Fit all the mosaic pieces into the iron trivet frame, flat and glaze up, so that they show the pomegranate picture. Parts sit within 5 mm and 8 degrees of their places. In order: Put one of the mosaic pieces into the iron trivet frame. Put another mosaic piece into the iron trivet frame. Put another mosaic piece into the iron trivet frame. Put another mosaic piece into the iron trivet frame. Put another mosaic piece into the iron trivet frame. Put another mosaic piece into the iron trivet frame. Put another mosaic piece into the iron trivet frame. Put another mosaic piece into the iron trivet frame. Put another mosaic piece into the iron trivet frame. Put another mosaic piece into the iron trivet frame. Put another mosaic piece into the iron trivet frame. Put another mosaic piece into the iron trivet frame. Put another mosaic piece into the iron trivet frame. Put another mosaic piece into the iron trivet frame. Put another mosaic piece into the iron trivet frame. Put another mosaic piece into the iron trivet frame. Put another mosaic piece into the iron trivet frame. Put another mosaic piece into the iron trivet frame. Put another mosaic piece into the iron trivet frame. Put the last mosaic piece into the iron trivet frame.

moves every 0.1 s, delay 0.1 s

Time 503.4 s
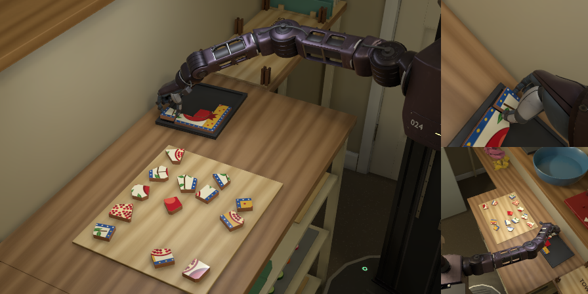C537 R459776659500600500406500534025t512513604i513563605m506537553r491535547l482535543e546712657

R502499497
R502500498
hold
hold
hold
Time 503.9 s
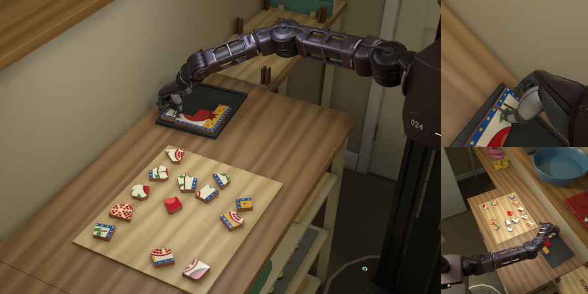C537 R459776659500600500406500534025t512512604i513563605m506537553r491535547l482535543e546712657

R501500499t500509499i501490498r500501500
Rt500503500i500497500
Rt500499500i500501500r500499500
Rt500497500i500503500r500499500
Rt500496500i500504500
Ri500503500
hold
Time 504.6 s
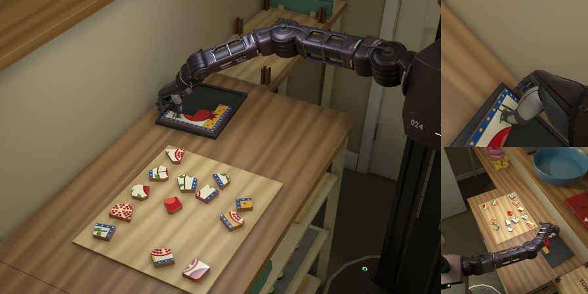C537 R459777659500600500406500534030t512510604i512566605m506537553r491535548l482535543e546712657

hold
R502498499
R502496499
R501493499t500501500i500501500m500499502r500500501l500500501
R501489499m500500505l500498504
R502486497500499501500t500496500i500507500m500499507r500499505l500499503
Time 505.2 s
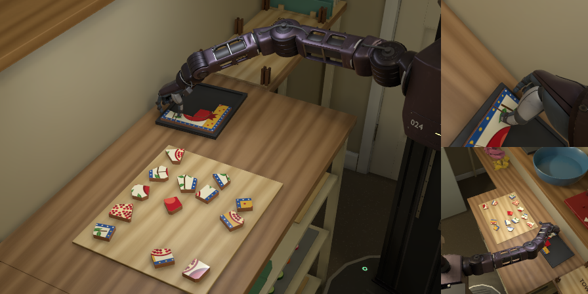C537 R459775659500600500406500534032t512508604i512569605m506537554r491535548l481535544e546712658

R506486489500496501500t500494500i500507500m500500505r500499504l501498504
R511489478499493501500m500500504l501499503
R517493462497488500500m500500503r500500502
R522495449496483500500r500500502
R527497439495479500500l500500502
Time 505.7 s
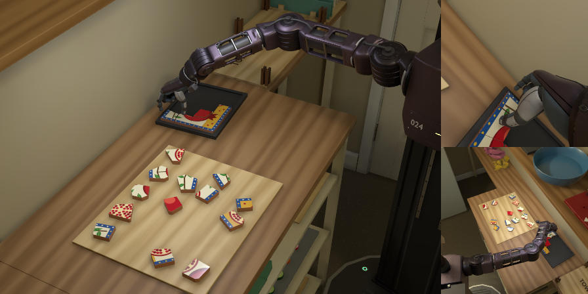C537 R462770651499600498403499526041t512503604i512575605m506536561r491534553l482533548e549709662

R529499433495477501500r500500502
R530500431494477500500
R530501430494477499500
R530500430494477499500
R530501430495476499500
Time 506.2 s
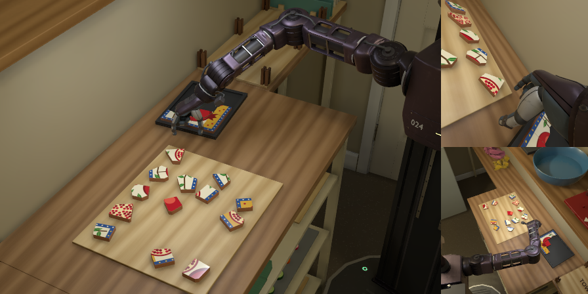C537 R477770617501599489401500487041t512502604i512576605m506536562r492534555l482533550e551707664

R530500431495476498500
R529500431495477497500
R530500430495477497500
R529500430495477497500
R529501431495477497500e481511470
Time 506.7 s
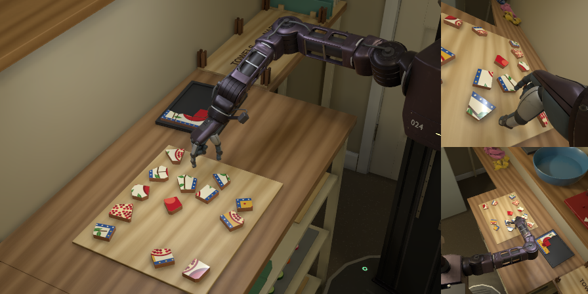C537 R490770587509598484411500454041t512502604i512576605m506536562r492534555l482533550e546711657

R529501431495477497500e481510466
R527501435496478497500
R526503440497480496500
R520502452497484497500
R515502466498488498500
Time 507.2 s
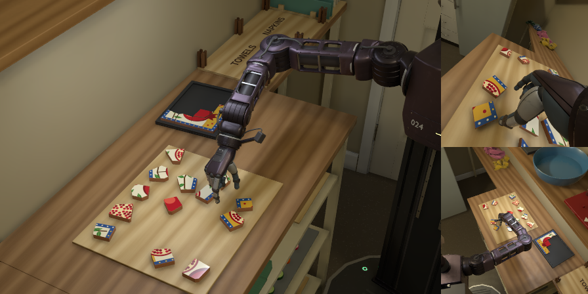C537 R503771555520596483434500425041t512502604i512576605m506536562r492534555l482533550e537717641

R508501482
hold
hold
hold
hold
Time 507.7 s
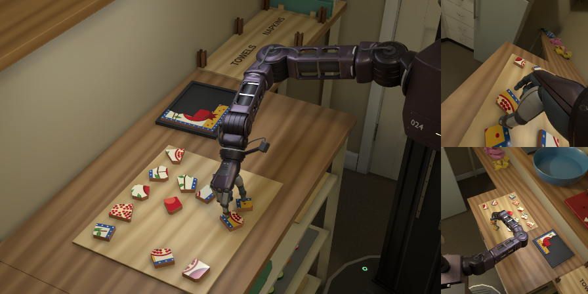C537 R507772546524596484443500418041t512502604i512576605m506536562r492534555l482533550e535719634

hold
R501499501
hold
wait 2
B501500500
B508502500
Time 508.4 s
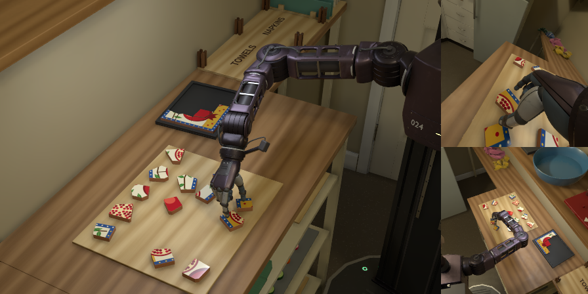C537 R507772547524596483443500418041t512502604i512576605m506536562r492534555l482533550e535719634

B520506500
B535511500
R499502495 B547514500
B556517501
B559518501
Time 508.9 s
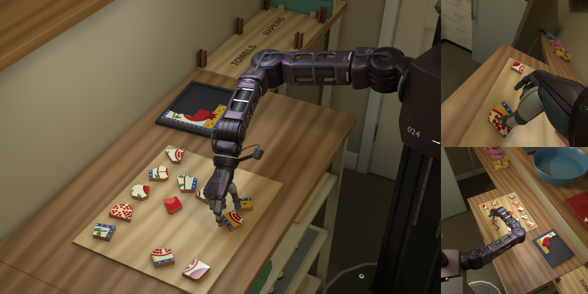C537 R501771536524596483442500418041t512502604i512576605m506536562r492534555l482533550e529719622

B560518501
B555517500
B548515500
B536511500
B522506500
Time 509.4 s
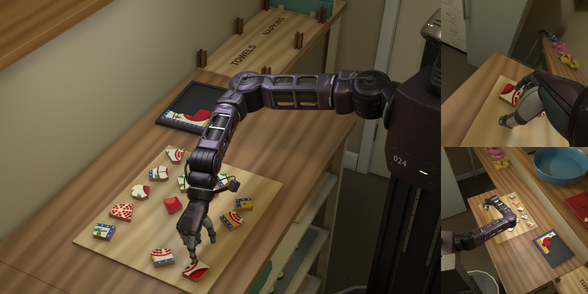C537 R487772507524596484443500418041t512502604i512576605m506536562r492534555l482533550e515719595

hold
hold
hold
hold
hold
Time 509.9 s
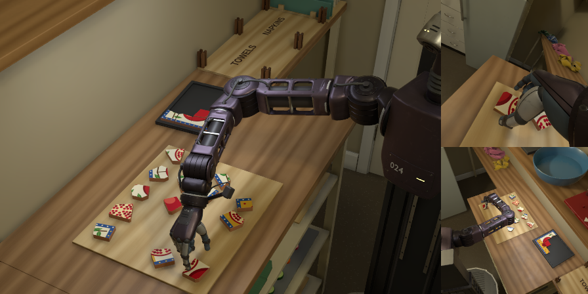C537 R485771504524596483443500418041t512502604i512576605m506536562r492534555l482533550e512719591

hold
hold
hold
R499505498
R497511496
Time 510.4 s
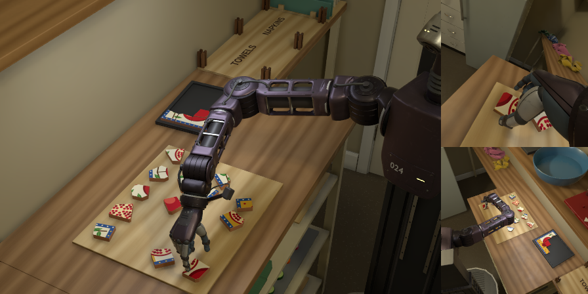C537 R484772503524596483443500418041t512502604i512576605m506536562r492534555l482533550e512719590

R498513496
R500511498
R501509499
R501509500
R501507500
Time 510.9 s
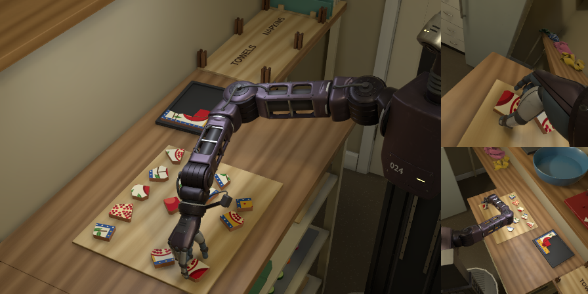C537 R483777502524596483443500418041t512502604i512576605m506536562r492534555l482533550e512721588

R501504500t500505500i500495500
R501501500
Ri500495500
Rt500504500i500495500
Ri500495500
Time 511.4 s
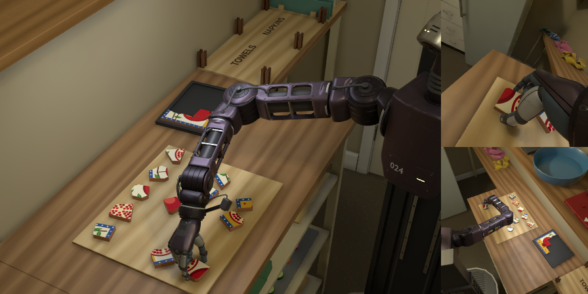C537 R483779502524596484443500418034t512507604i512571605m506536562r492534555l482533550e512722588

Rt500499500i501500500
Rt501504500i501496500l501500499
Rt501509500i501491500m500500498r500500498l501500498
Rt501513499i501488499m500500497
R501495500r500500497l501500498
R501491500t501513499i501487498m500500497l501500498
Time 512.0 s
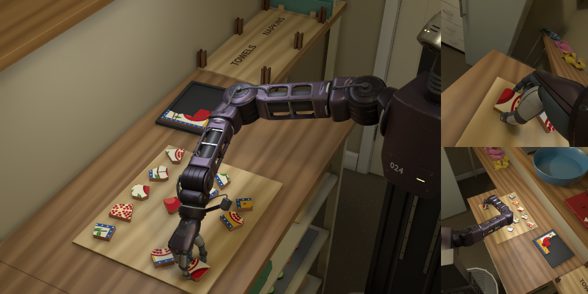C537 R483779502524596484443500418031t513509604i513568606m506536560r492534554l482533549e512722588

R501485500m500500497r500500498
R502482501r500500498l500500498
R502484510500502500500m500500497r500500498l500500498
R503490522499505500500
R503495540500509500500m500500498r500500498l500500498
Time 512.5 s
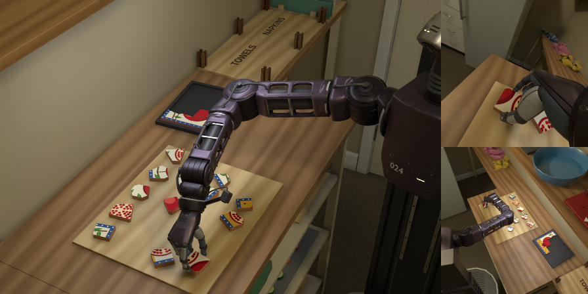C537 R483772504523596483441500419031t513508605i513568605m506536556r492533550l482533546e513719593

R503497553500512500500
R504497563500513500500m500501498r500501498l500501499
R504499568500514499500
R505499571500515499500
R505500572500516500500
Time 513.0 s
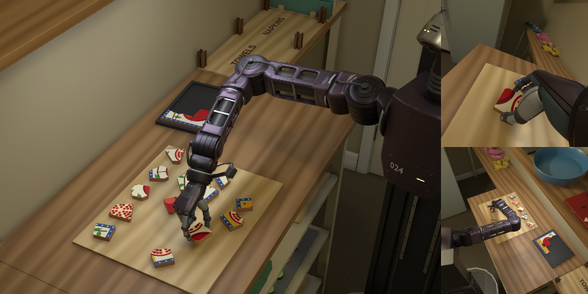C537 R484771528520596478428499431032t513508605i513568605m506537553r492534548l482534544e521713611

R505499571500516500500r500501499l500501499
R504499571500516500500e538475534
R504500569500515499500e538478529
R504500570501515500500
R503500570501515500500
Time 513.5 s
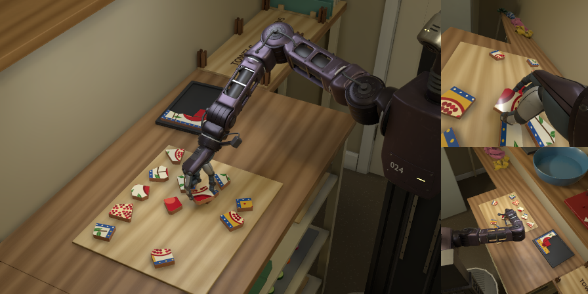C537 R485771566513595473411499454032t513508605i513568605m506537553r492535547l482535543e543698632

R503499570501516500500
R503500570500516500500
R504500570500516500500
R504500570500515500500
R504500570501515499500
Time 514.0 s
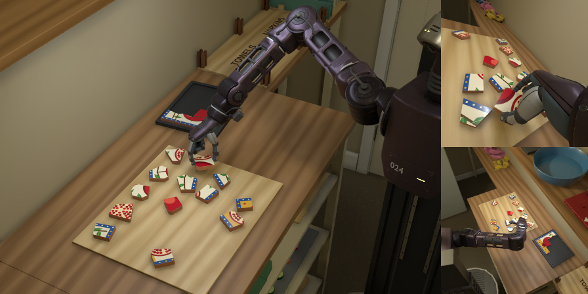C537 R486771597506595471403499477032t513508605i513568605m506537553r492535547l482535543e557694639

R503499569501515500500
R503499569501516500500
R503500569500516500500
R503500570500516500500
R503500569500515500500
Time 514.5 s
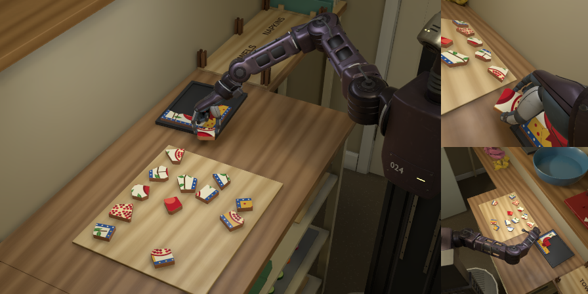C537 R488771631499595470400500502032t513508605i513568605m506537553r492535547l482535543e572702644

R503500568501515500500
R503502565501515500500
R503503559501514500500
R502503547501511500500
R501503533501508499500
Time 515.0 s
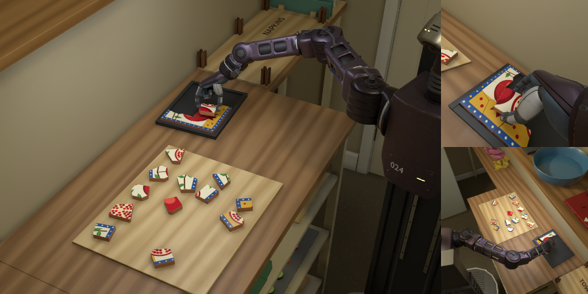C537 R489772663492595471404500527032t513508605i513568605m506537553r492535547l482535543e573712645

R500501517
R500500506501502500500
R500499499
hold
hold
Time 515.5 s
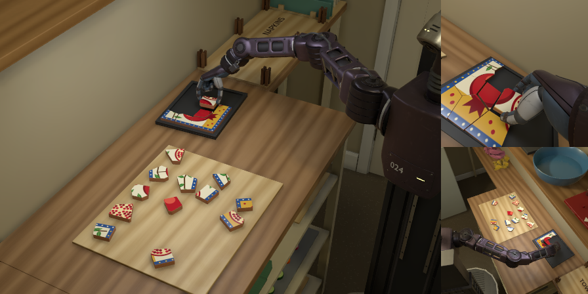C537 R489774673490595472406500534032t513508605i513568605m506537553r492535547l482535543e570715644

R499503498
R499506498
R499507498
R500504498
R500502497
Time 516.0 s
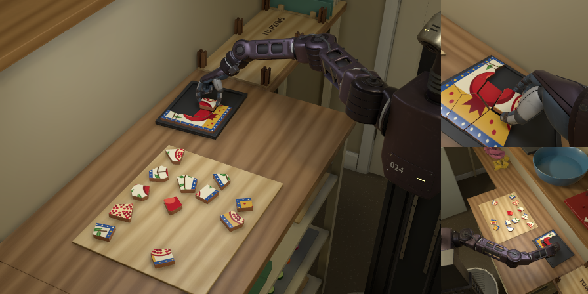C537 R489776673490595472406500534032t513508605i513568605m506537553r492535547l482535543e569716643

R501500496
hold
R502499497
hold
R500500498
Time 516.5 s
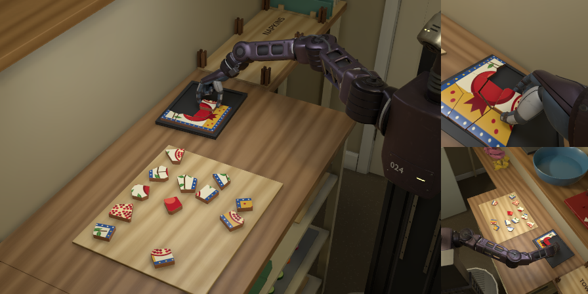C537 R489776672490595472406500534032t513508605i513568605m506537553r492535547l482535543e570716644

hold
hold
hold
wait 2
R500499497
hold
